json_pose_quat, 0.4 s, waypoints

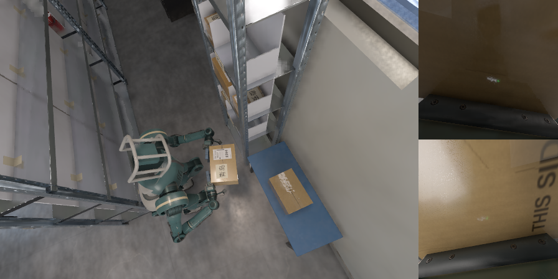R 278 -72 240, 20 98 0, -1 1 -100, 80. L 312 34 240, -42 -91 -1, 1 -1 100, 78. Base. Camera 409 -458 1619, -2 42 -91, 92 -36 -19
{"right": {"position": [0.278, -0.072, 0.240], "rotation": [0.705, -0.702, 0.074, -0.068], "gripper": 0.080}, "left": {"position": [0.312, 0.034, 0.240], "rotation": [0.687, 0.693, -0.148, -0.157], "gripper": 0.078}, "base": [0.000, 0.000, 0.000]}

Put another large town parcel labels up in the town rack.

{"right": {"position": [0.278, -0.060, 0.242], "rotation": [0.705, -0.705, 0.054, -0.059]}, "left": {"position": [0.305, 0.022, 0.242], "rotation": [0.685, 0.689, -0.169, -0.167]}, "base": [0.000, 0.011, 0.000]}
